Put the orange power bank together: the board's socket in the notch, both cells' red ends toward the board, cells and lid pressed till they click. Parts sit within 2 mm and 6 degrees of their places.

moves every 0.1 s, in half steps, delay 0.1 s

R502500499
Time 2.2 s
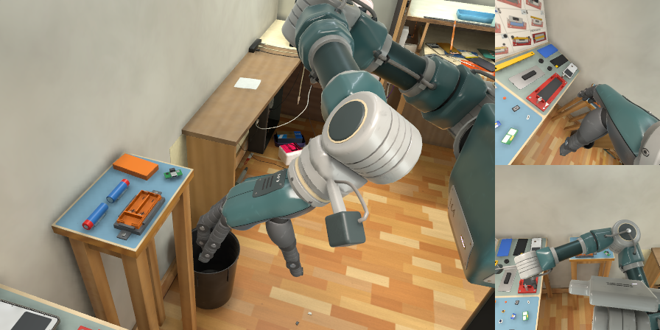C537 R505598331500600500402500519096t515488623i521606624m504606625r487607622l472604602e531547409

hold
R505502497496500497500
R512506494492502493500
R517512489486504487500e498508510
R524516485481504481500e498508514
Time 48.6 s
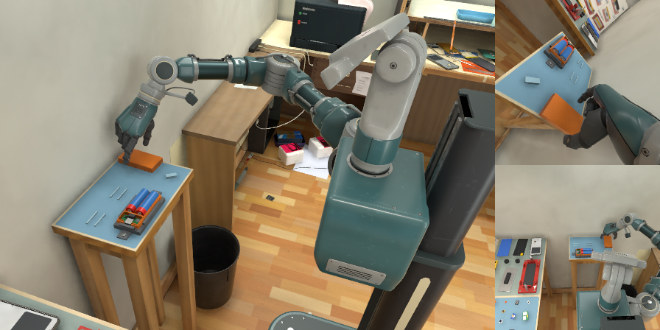C537 R433654460477597509463500407050t514503624i515591625m507543574r490540566l479539559e528614503

R501504497
R502512499
R502518499
R503518498
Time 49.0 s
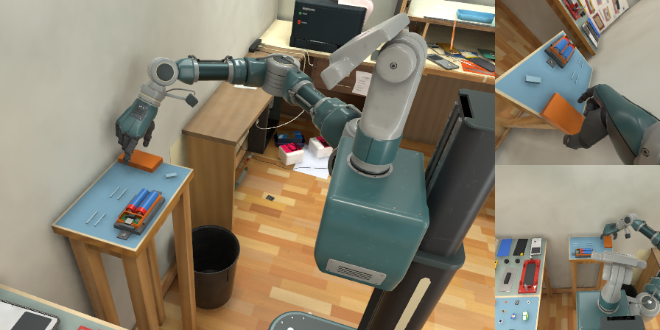C537 R433655461477597509463500407050t514503624i515591625m507543574r490540566l479539559e528615503

R502516496
R501510497
R502504499
R502500499502502499500
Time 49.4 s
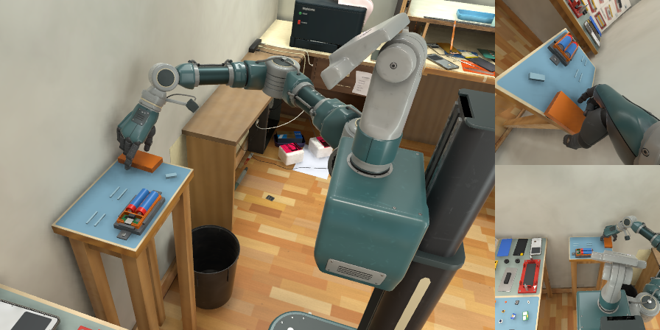C537 R434659461477597509463500407050t514503624i515591625m507543574r490540566l479539559e528617503

hold
R501498497500500500500
hold
hold
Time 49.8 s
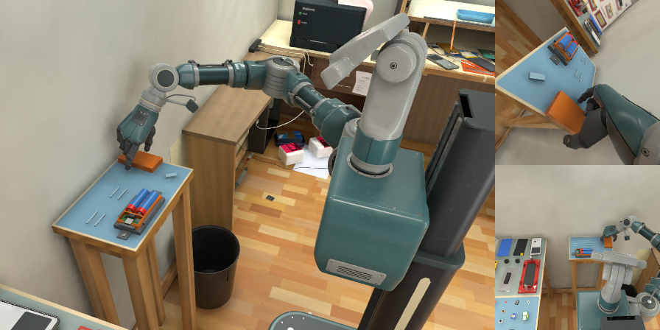C537 R434659461478597510462501407050t514503624i515591625m507543574r490540566l479539559e528617503

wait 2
Rt500506500i500494500
hold
Rt500506500i500494500
Rt500505500i500494500
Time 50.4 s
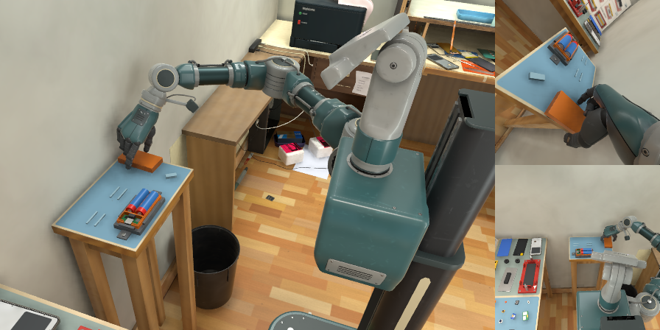C537 R434659461478597510462500407043t514507624i515586625m507543574r490540566l479539559e528617503

Rt500505500i500494500
Rt500504500i500495500
Rt500504500i500495500
Ri500495500
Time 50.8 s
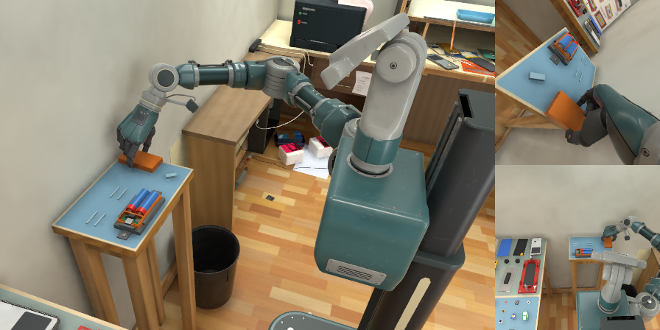C537 R434659461478597510462500407034t514512624i515580625m507543574r490540566l479539559e528617503

Rt501502500i501497500
Rt501511499i501489499m500500498r500500498l500501498
Rt502520497i502482497m500500497r500500497l501500497
Rt501522497i502480496m500500497r500500497l501501497
Rt501523496i502478495m500500497r500500497l501501498
Ri502477495m500500497r500500497l501501498
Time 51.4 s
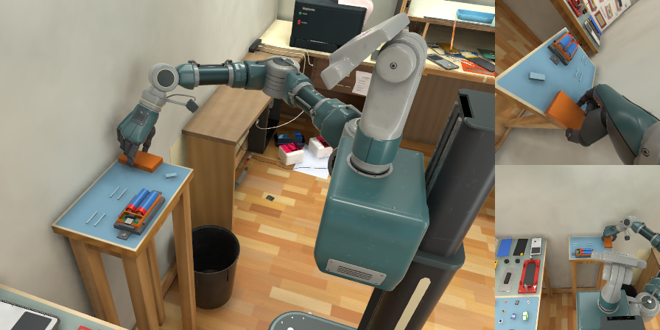C537 R434659461478597510462500407031t515515624i515577625m507543571r490540563l479540556e528617503

R501488497t502523496m500500497r500500497l500500498
R501468497m500500497r500500497l500500498
R504444488500508500500
R508428473500520500500t501523496m500500497r500501497l500501498e507462500
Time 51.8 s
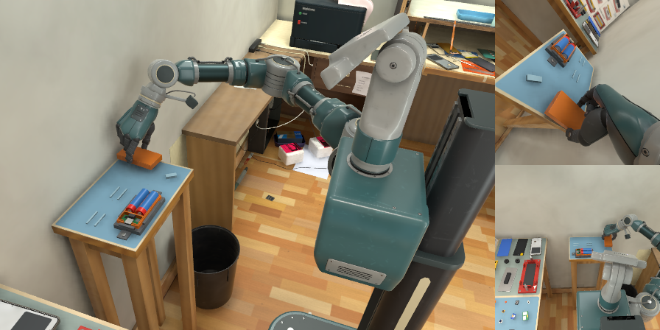C537 R434655461478597510462500408031t515515624i514577625m507543567r490540559l479540554e528616503

R513436455501538502500e513452501
R515466437501554502500m500500497l500501498e512454499
R517490426499564503500m500501498r500501499e503456493
R518496420498566504500
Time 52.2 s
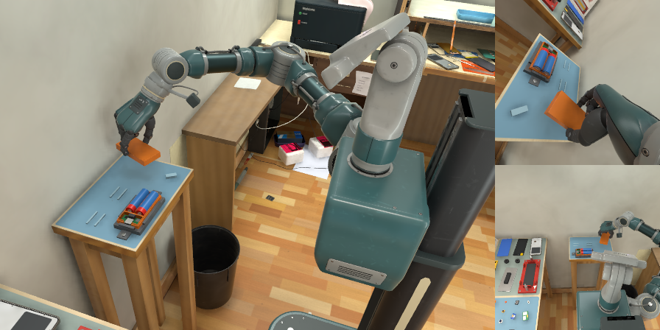C537 R436645451481597517435500424031t515515624i514577625m507543564r490541557l478541551e530607503

R519498422498566504500e469466472
R518500423501568504500m500501499r499501499e453470462
R517500418501572504500e434464441
R520498409501580504500e418450415
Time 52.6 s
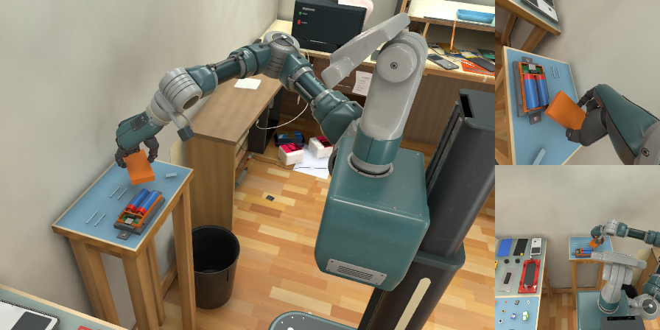C537 R440644435488596524407497463031t515515624i514577625m507545563r490542556l478541551e524599497

R521500406502584506500
R519504410503578505500
R517512426504566502500
R511518456503540501500
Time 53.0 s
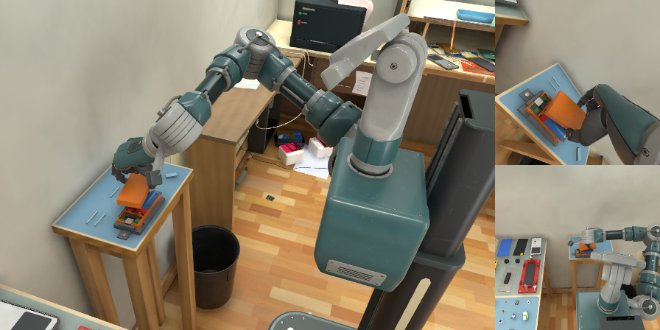C537 R445645416499596528402494518031t515515624i514577625m507545563r490542556l478541551e506590476

R507518481502518499500
R504510495
R502504496
R501500497500500500500
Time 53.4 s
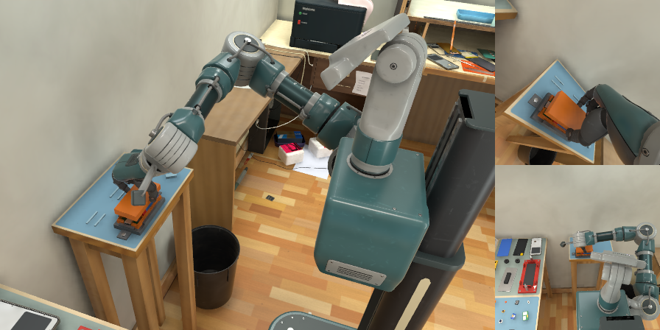C537 R446648413503596529405493531031t515515624i514577625m507545563r490542556l478541551e500590467

hold
R501502497t500523495i504477495r500501500
R502508496498500501500
R503514498
R503514498498498501500
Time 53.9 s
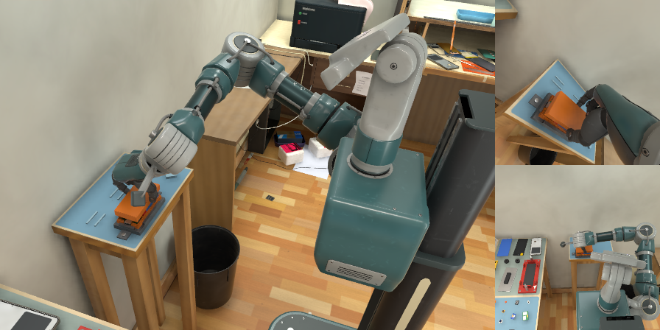C537 R446648413503596529405493531031t514515624i515577625m507545563r490543556l478541551e500590467

R501512497
R501508497
R502506499t503522496i502477495
R500504500
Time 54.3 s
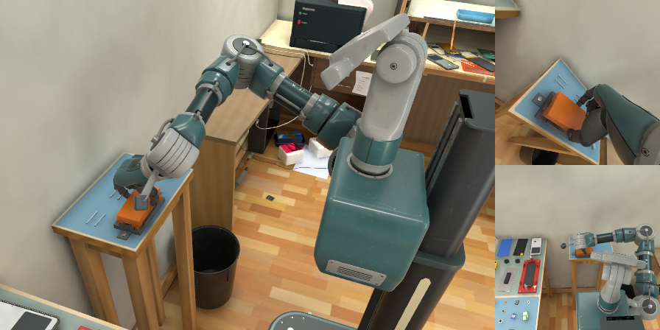C537 R446652412502596528405493531031t512515624i516577625m507545563r490543556l478541551e500592467

R499502503
R498500504
R499502503499500498500
R498504501495500496500
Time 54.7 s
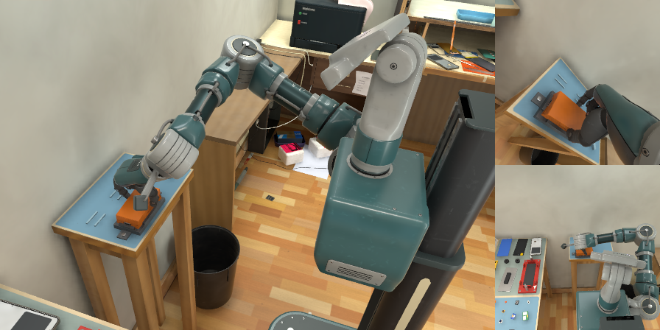C537 R446652413502596528405493531031t513515624i516577625m507545563r490543556l478541551e500592468

R500504500494500494500
R499506498493500493500e502504506
R499510498494500494500t504522496
R501516497
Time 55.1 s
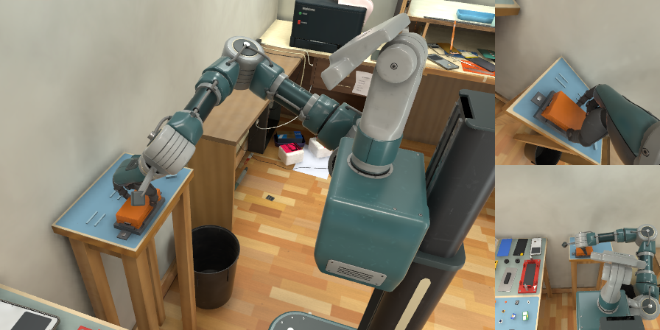C537 R445653414506597524405498531031t513515624i516577625m507545563r490543556l478541551e500593469

R501522497499500498500
R502528496
R503532498
hold
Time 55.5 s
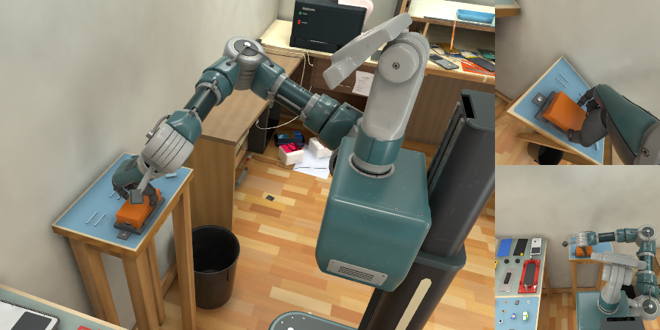C537 R445653413506597522405499531031t512515624i515576625m507545563r490543556l478541551e500594470

R503520498
R503508498
R503500498
R503492498t504523496
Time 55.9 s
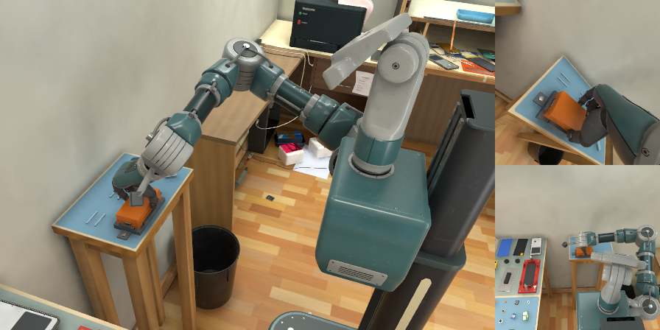C537 R445654413507597522405499531032t512514624i515576625m507545563r490543556l478541551e500594470

R503486498
hold
hold
hold
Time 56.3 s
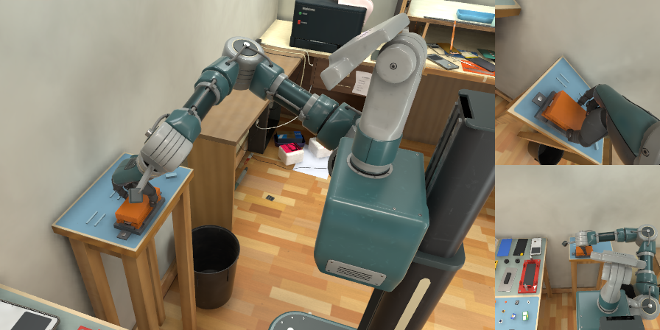C537 R445653413507597522405500531032t514514624i516576625m507545563r490543556l478541551e500594470

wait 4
R500500500
hold
Rt501523496
hold
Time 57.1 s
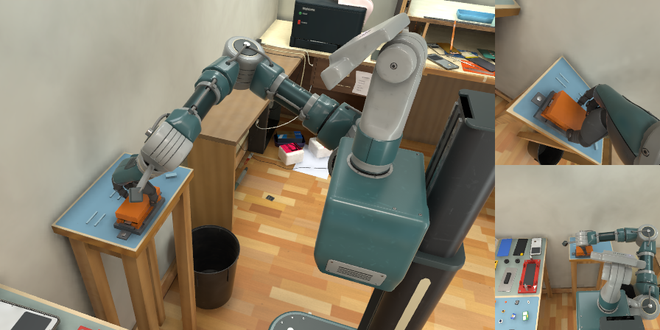C537 R445653414507597522405500531032t514514624i516576625m507545563r490543556l478541551e500594470

R502498496502500503500
R506498491508504509500
R508498490512506514500
R506502491510504510500
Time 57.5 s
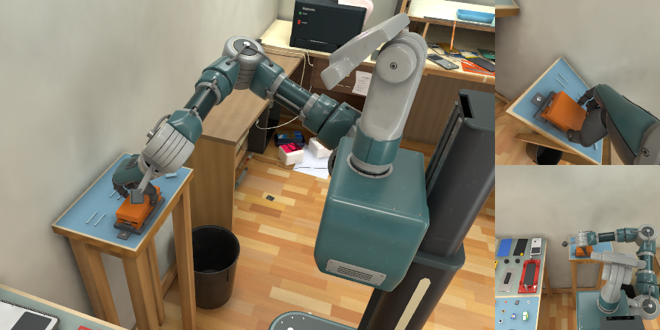C537 R446653413505597524405497532032t513514624i516576625m507545563r490543556l478541551e500593469

R502506496
R502506499
R503504501
R504502502
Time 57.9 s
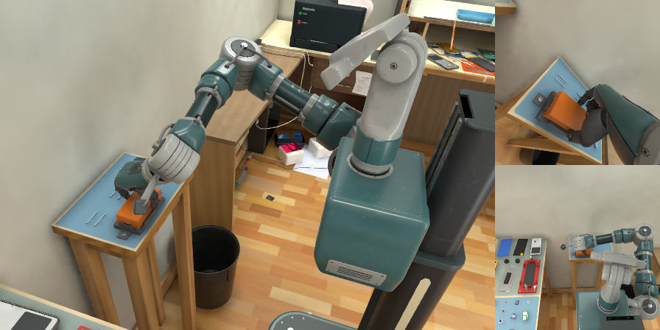C537 R446653413501596528406491533032t513514624i516576625m507545563r490543556l478541551e499593467

R502502503498500501500e505494504
R501502502497498502500e507498510
R501502502495498503500
R498502501496500501500
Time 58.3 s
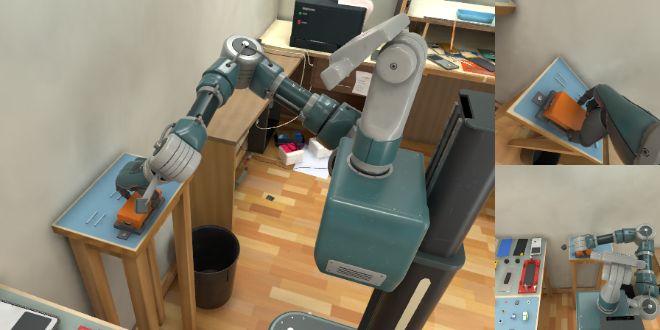C537 R446654413500596527406491533032t513514624i516576625m507545563r490543556l478541551e500592468

R496502501
R496504501498500494500
R496504498497500492500
R499506498497500492500
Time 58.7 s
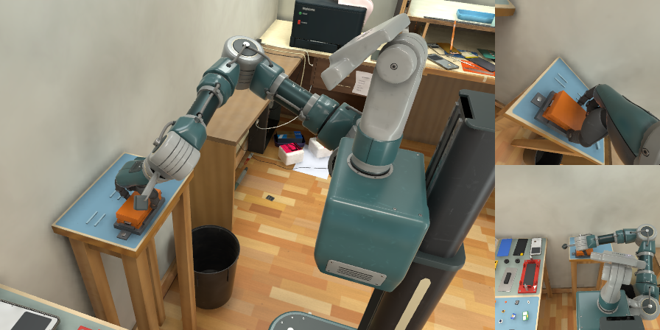C537 R446654414501597524406493533032t513514624i516576625m507545563r490543556l478541551e500593469

R501506497498500494500
hold
hold
R501504497
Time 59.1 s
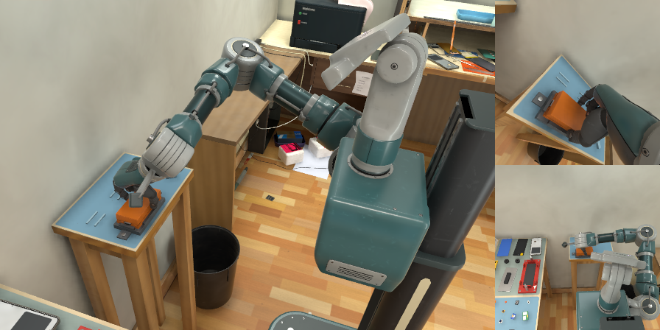C537 R445655414506597523406498534032t512514624i516576625m507545563r490543556l478541551e500594469

R501504494
hold
R501504494
R501504494
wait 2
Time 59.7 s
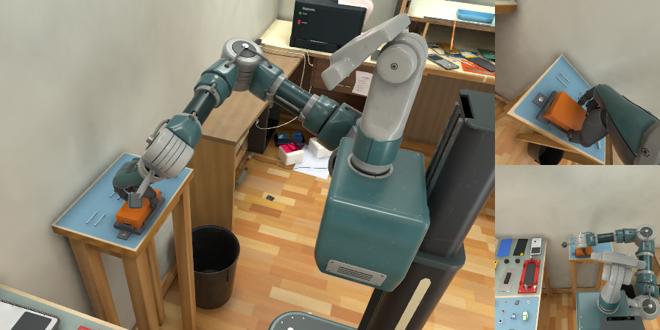C537 R445655413506597523406498534032t512514624i515576625m507545563r490543556l478541551e500594469

R499506496t505532493i503470491
R499510496t506534492i504468490
R502516496
R502522496
R501528497
R501530497
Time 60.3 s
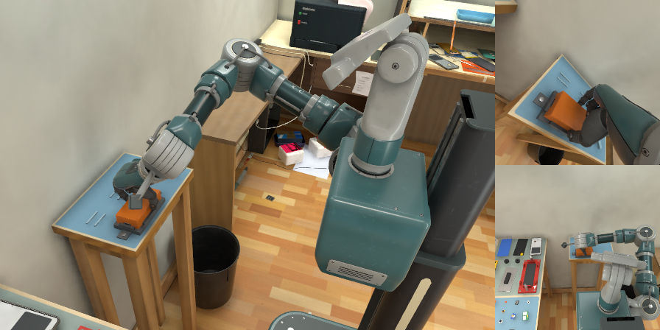C537 R445655413505597523406497534031t511514624i515576625m507545563r490543556l478541551e499595468

R501532497
R502530499
R502520499
R503510501
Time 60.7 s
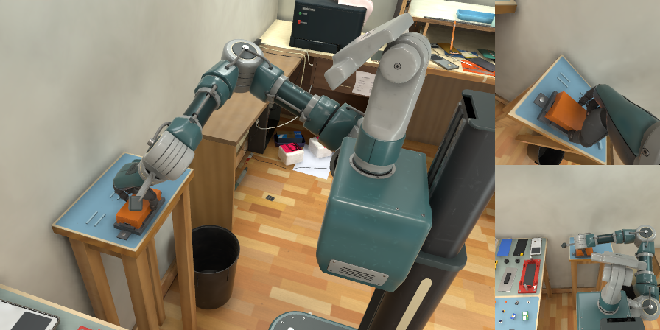C537 R445656413505597523406496534031t510514624i514576625m507545563r490543556l478541551e499595468

R503500501
R502494499
R503494498
R502494496
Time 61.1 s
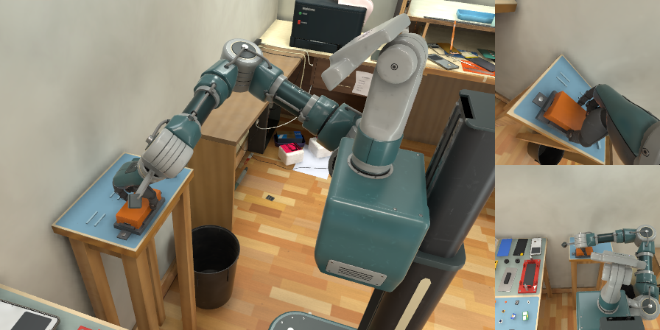C537 R445655413506597523406498534032t513514624i516575625m507545563r490543556l478541551e499595469

hold
Rt503535491
hold
hold
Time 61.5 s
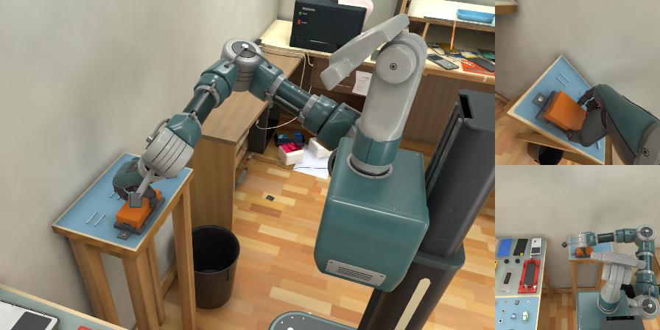C537 R445654413506597523406498533031t513514624i516575625m507545563r490543556l478541551e500594469

R501500497t502527495i502476494
R501502497t501509499i501491499
Rt500499500i500501500
Rt500499500i500501500
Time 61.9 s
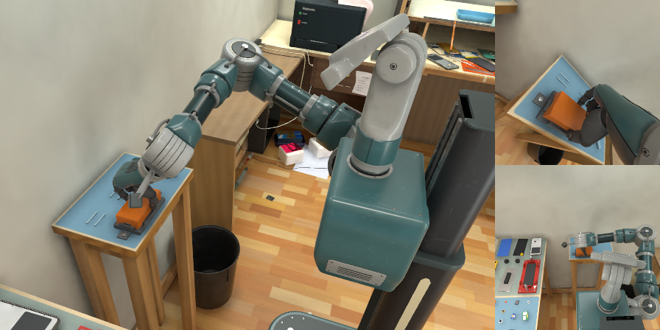C537 R445655413506597523406498534032t513514624i516576625m507545563r490543556l478541551e500594469

Rt500499500i500502500
R502496499t500498500i500502500e503492501
R503484498t501495500i500505500m500499502r500499501l500499501
R505466497498500501500t502491500i500510500m500499506r500500503l501498503
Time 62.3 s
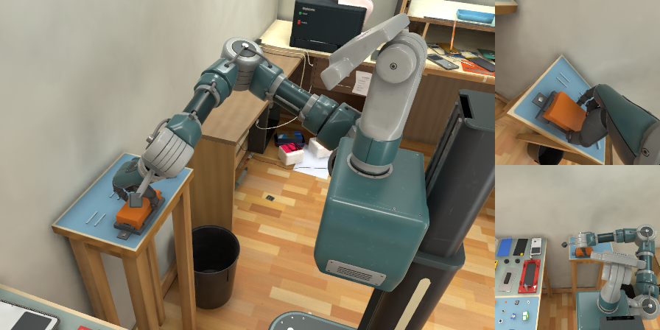C537 R445654413506597523406498533037t513511624i516579625m507545563r490543556l478541551e500594469

R509440496496500501500t502488500i500515500m500498507r500498506l501498505
R518418495491500501500t501490500i499512500m500499507r500499503l500499503
R530402491483500504500m500500505r500497504l500500502e535462523
R543398488478500507500t501499500m500501504r500498503l500500502e542462530
